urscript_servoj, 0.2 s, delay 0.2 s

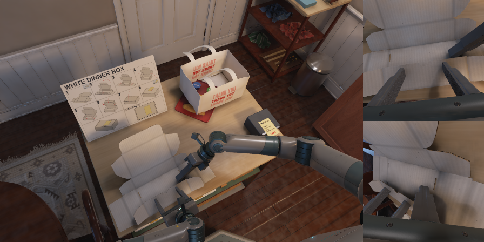R joints 37 20 -67 86 70 -54 43, 521 77 17, -3 65 -76, 5 -76 -65, 0. L joints 44 37 -107 122 -11 -89 107, 466 161 34, 71 4 -71, 6 -100 0, 89. Torso joints 917. Base. Camera 226 266 1106, 44 -26 -86, -45 -89 4
servoj([0.6522, 0.3529, -1.1752, 1.4961, 1.2192, -0.9476, 0.7556]) # right
rq_move(255) # right
servoj([0.7699, 0.6450, -1.8759, 2.1375, -0.1856, -1.5602, 1.8697]) # left
rq_move(78) # left
set_torso([0.917])
set_base([0.000, 0.000, 0.0000])

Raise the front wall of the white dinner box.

servoj([0.6515, 0.3505, -1.1803, 1.4939, 1.2170, -0.9550, 0.7612]) # right
servoj([0.7635, 0.6465, -1.8883, 2.2156, -0.1979, -1.6452, 1.8713]) # left
rq_move(76) # left
set_torso([0.915])
set_base([0.000, 0.000, -0.0003])
